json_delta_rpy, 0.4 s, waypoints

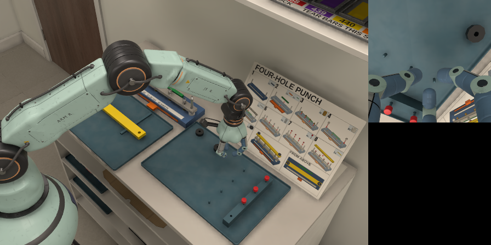R 562 -277 108, -1 1 -100, 100 2 -1, 22, tips 0 -19 146, 16 10 146, -17 9 147. Base. Camera -129 -757 1125, 49 48 -73, 70 -71 0

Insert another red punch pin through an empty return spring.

{"arm": {"position": {"x": -21.7, "y": -133.6, "z": -18.5}, "rotation": {"roll": -0.6, "pitch": 0.1, "yaw": 0.0}, "thumb": {"thumb_x": 0.0, "thumb_y": -0.1, "thumb_z": 0.0}, "index": {"index_x": -0.4, "index_y": -0.6, "index_z": 0.0}, "middle": {"middle_x": 0.1, "middle_y": -0.2, "middle_z": 0.0}}}
